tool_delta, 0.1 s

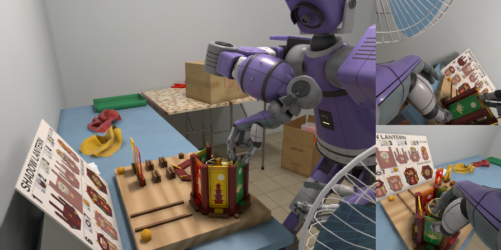R 114 312 634, -33 90 -30, -77 -8 63, 16, tips 15 31 124, 24 62 125, 7 62 125, -10 40 66. L 252 373 546, -83 7 55, 55 -11 83, 70, tips 15 -4 124, 21 -89 126, 4 -89 125, -12 -90 122. Base. Camera 486, -2 32 95, 100 5 0

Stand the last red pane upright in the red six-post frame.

R514513478500497495501t500500500i500499500m500500500r500501500 L500500500500500500499t500500500i500501500m500500500r500500500 B500500500
